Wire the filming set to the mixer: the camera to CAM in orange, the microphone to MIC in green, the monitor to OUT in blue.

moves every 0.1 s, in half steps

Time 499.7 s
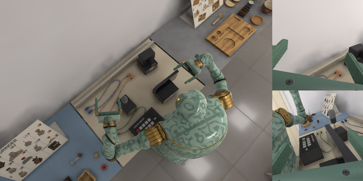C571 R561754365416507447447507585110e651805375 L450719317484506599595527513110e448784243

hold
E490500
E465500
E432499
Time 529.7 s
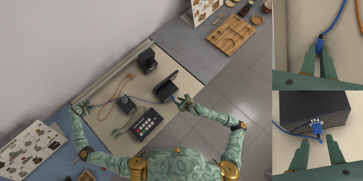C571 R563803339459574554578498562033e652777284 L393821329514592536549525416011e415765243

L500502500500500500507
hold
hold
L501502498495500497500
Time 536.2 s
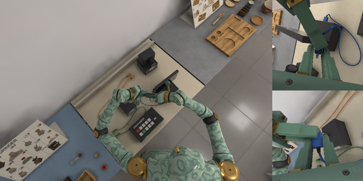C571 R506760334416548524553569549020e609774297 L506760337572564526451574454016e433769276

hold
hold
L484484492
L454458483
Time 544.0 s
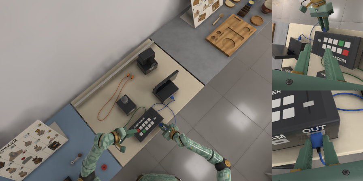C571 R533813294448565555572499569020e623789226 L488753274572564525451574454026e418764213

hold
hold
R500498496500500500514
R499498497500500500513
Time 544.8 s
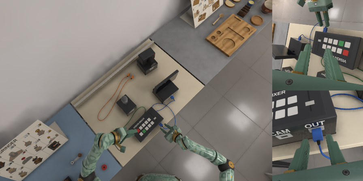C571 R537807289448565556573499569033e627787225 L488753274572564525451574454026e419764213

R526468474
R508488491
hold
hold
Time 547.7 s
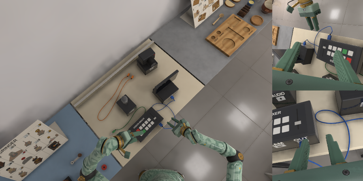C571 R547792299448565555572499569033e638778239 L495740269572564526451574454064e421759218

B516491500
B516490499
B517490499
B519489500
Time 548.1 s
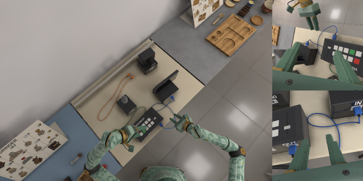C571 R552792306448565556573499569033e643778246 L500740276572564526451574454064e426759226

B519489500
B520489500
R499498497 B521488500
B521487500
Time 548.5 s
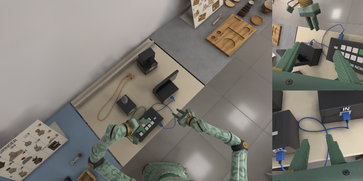C571 R558792315448565555573499569033e648778255 L505740285572564526451574454064e431759234

B522487500
B523487500
B523486500
B524486500
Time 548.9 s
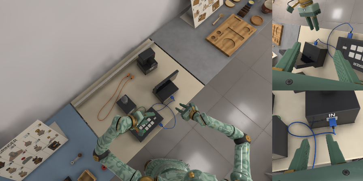C571 R564792325448565555573499569033e655778264 L512740295572564526451574454064e437759244

B524486500
B524486499
B525485499
B526485500
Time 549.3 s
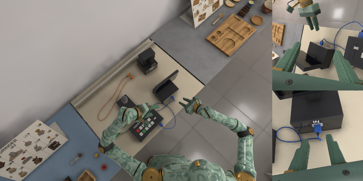C571 R570792334448565556573499569033e662778275 L518740304572564526451574454064e444759255

B526485500
B526485500
B526485500
B526485500
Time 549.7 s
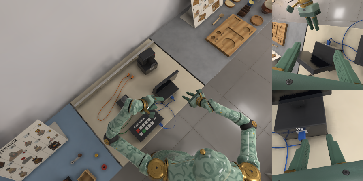C571 R578792347448565556573499569033e669778286 L526740317572564526451574454064e451759266

B526485500
B526485500
B526484500
B526484500
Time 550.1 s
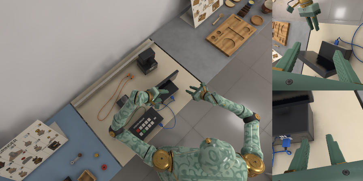C571 R584792357448565556573499569033e676778298 L532740327572564526451574454064e459759278

B526485500
B526485499
B526485499
B526485500
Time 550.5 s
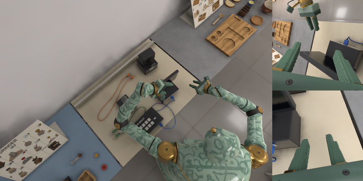C571 R593792370448565556573499569033e683778309 L540740340572564525450574455064e466759289

B526485500
B525486500
B524486500
B524486500
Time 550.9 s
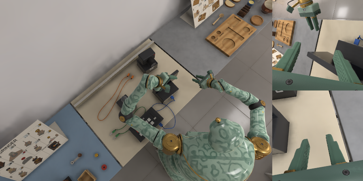C571 R600792381448565556573499569033e690778320 L547740351572564525450574455064e473759300

B524486500
B523486500
B522487500
B522488500
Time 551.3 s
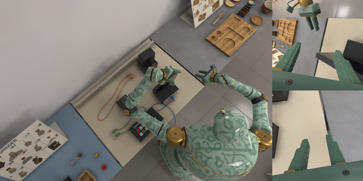C571 R606792390448565556573499569033e697778330 L554740360572564525450574455064e479759310

B521488499
B520488499
B520488500
B519489500
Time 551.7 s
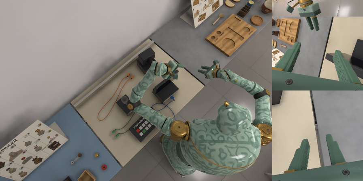C571 R612792399448565556573499568033e702778338 L559740369572564525450574455064e485759319

B518489500
B518490500
B517491500
B515491500
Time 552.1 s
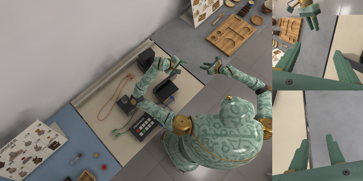C571 R616792407448565556573499568033e707778346 L564741377572564525450574455064e490759327

B514491500
B514492500
B513493500
B512493500
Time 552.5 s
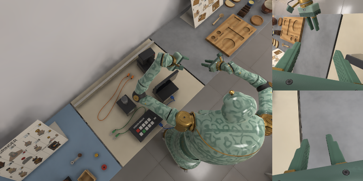C571 R620792413448565556573499568033e711778352 L568741383572564525450574455064e494759333

B511494500
B509494500
B508495500
B508496500
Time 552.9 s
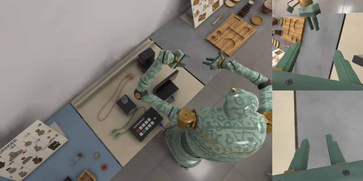C571 R623792416448565556573499568033e714778356 L570740386572564525450574455064e496759337

B506496500
B505497500
B504498500
B503498500
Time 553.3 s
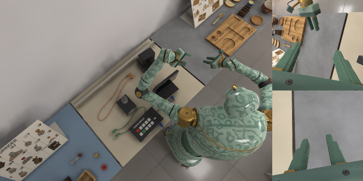C571 R624792419448565556573499568033e715778358 L572740389572564525450574455064e498759339

hold
hold
hold
hold
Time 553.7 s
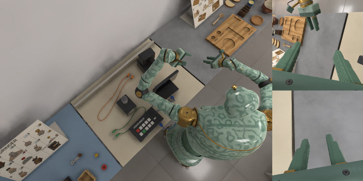C571 R624792419448565556573499568033e716778359 L572740389572564525450574455064e498759340

hold
E502500
E519497
E548492
E580486
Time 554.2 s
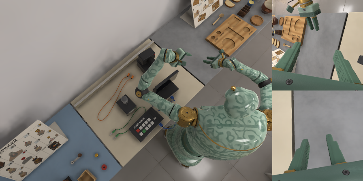C571 R624792419448565556573499568033e716778359 L572740389572564525450574455064e498759339

E602483
E605482
E588485
E556491
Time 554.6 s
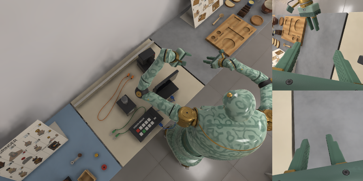C571 R624792419448565556573499568033e716778359 L572740389572564525450574455064e498759339

hold
hold
hold
hold
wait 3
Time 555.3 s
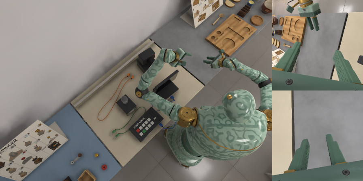C571 R624792419448565556573499568033e716778359 L572740389572564525450574455064e498759339

Le489486485
Le481468473
Le479464468
Le482466469
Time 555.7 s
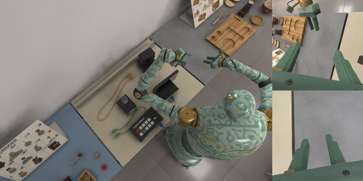C571 R624792419448565556573499568033e716778359 L572740389572564525450574455064e495753335

Le485468472
Le489468476
Le489472476
Le491474480
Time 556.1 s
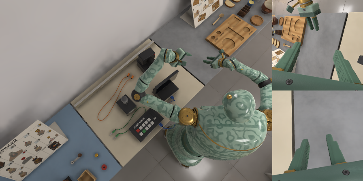C571 R624792419448565556573499568033e716778359 L572740389572564525450574455064e493746330

Re500500500 Le494474481
Re500498500 Le496476482
Le496478482
Le498482486
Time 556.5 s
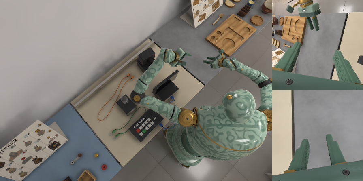C571 R624792419448565556573499568033e716778359 L572740389572564525450574455064e492741326

hold
hold
hold
hold
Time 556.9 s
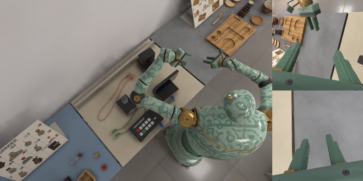C571 R624792419448565556573499568033e716778359 L572740389572564525450574455064e492740325

L465512514491488495500
L428524530483474488500
L412528533481470487500
L412528529479472488500
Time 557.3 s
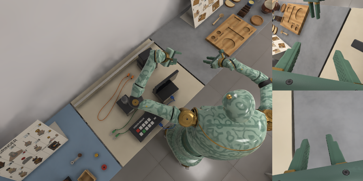C571 R624792419448565556573499568033e716778359 L556745395573562531466571438064e489744320

L414528528479472488500
L414528528480472489500
L412528524480472489500
L411530522480470489500
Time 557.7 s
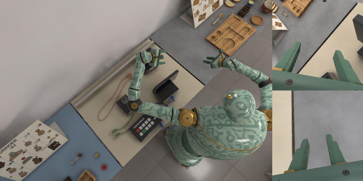C571 R624792419448565556573499568033e716778359 L537752400571560536487562423064e487748315

L411530521482470490500
L410532519481470491500
L407534518481470491500
L406536516481470491500
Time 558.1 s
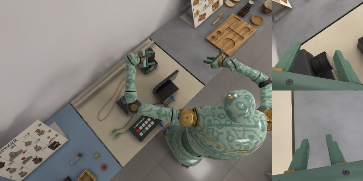C571 R624792419448565556573499568033e716778359 L516759404567560543511550414064e487750312

L407540513480470494500
L407544513478470495500
L411552512479470496500
L419558510478470499500
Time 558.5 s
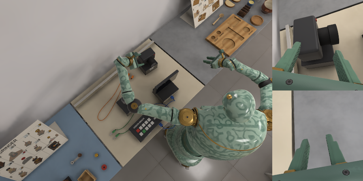C571 R624792419448565556573499568033e716778359 L496770407560565547533534412064e487750313

L432568509474474501500e505496522
L447578509472476502500e506494528
L466592507469480503500
L482602504467484504500
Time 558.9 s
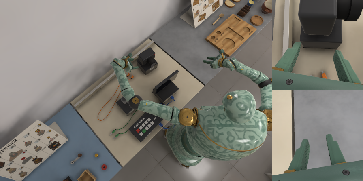C571 R624792419448565556573499568033e716778359 L486789408552575541547514413064e489750320

L494608496467488504500
L501600488471490504500
L502560490484494503500
L500518496495498502500
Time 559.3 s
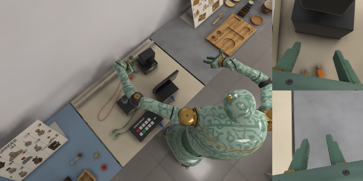C571 R624792419448565556573499568033e716778359 L485806407549582531552501415064e491754325

hold
hold
hold
hold
L513518505
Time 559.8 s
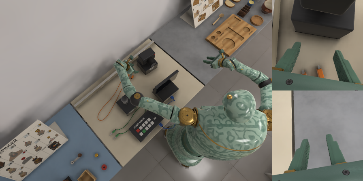C571 R624792419448565556573499568033e716778359 L486806407548582530552500415064e491754325

L527538512500498500500
L531544515500496500500
L528540514500496500500
L523532512
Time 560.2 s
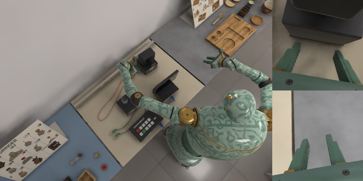C571 R624792419448565556573499568033e716778359 L491814410548582531554500416064e491756327

L518522510500498500500
L517512508
L519502509502498499500
L525498511502494499500
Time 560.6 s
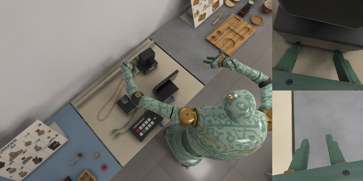C571 R624792419448565556573499569033e715778359 L495819412547582532556500417064e492757327

L533496514500494500500
L541496519501494497500
L548496524501492497500e502490504
L551496525501492497500e502490510
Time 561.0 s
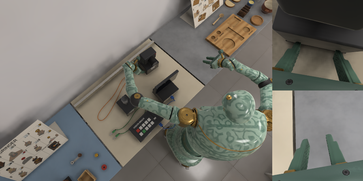C571 R623792418448565556573499569033e715778359 L498819413544583534561500421064e491756326

L552494527503494497500e502500505
L550496528505494496500e503504507
L552496529504492494500
L551494530503492497500
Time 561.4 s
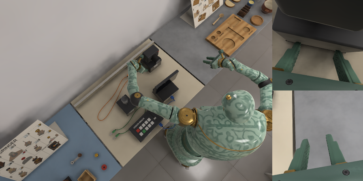C571 R624792418449565556573499569033e716778359 L505819417541583537566500425064e491756327

L551496530503494497500
L545496528503494497500
L545496528503492497500
L545496528504492498500
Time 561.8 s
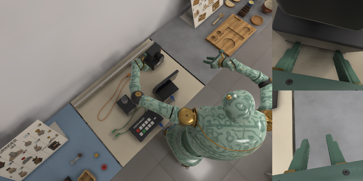C571 R624792418449565556573499568033e716778359 L511819421540583539570500429064e492756329

L548496533505492498500
L549496535505492496500
L546496534503492497500
L541496532
